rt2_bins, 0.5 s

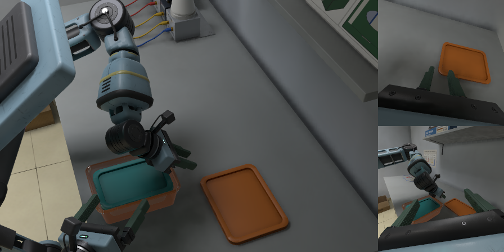R 425 -138 1065, 40 91 -7, 87 -36 32, 110. L 566 121 901, 69 25 -67, 34 -94 0, 33. Camera 558 -712 1842, 1 71 -70, 100 -1 0

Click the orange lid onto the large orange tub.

0 128 128 128 128 128 128 0 182 143 108 126 132 129 177
